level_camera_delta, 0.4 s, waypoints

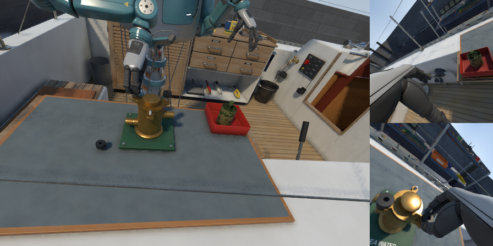R -102 290 492, 0 100 0, -21 0 -98, 20, tips 15 28 124, 24 63 125, 6 64 125. L 297 179 854, 0 100 0, -74 0 67, 96, tips 15 12 123, 21 -106 124, 4 -106 125. Base. Camera 464, 12 63 77, 98 -19 0

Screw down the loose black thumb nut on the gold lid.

R500501498499465500506t501496500i500504500m500503500 L500500500 B500500500
